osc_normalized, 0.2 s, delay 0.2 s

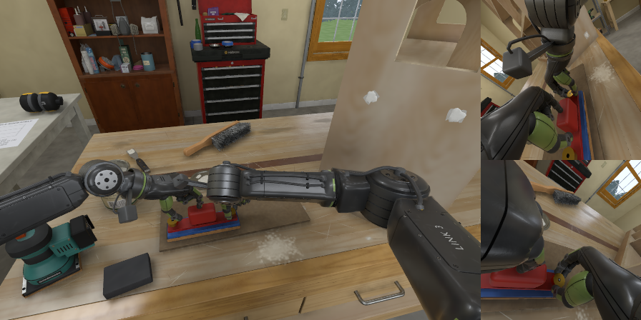R 534 -80 62, 0 1 -100, 92 -38 -1, 19, tips 15 32 124, 24 65 125, 6 66 125, -10 42 56, -22 41 52. L 524 29 101, 7 -23 -97, -33 92 -24, 25, tips 15 -19 124, 15 -75 126, 6 -43 74, -10 -40 66, -22 -39 59. Base. Head -12 36. Camera 108 -16 552, 79 -17 -59, -21 -98 0

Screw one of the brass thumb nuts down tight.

[0.000, 0.000, 0.000, 0.000, 0.000, 0.000, 0.58, -0.010, -0.095, 0.025, 0.009, 0.058, 0.013, 0.001, 0.057, 0.014, 0.000, 0.000, 0.000, 0.000, 0.000, 0.000, 0.000, 0.000, 0.000, 0.000, 0.000, 0.000, 0.51, 0.000, 0.000, 0.000, 0.000, 0.000, 0.000, 0.000, 0.000, 0.000, 0.000, 0.000, 0.000, 0.000, 0.000, 0.000, 0.000, 0.000, 0.000, 0.000, 0.000]
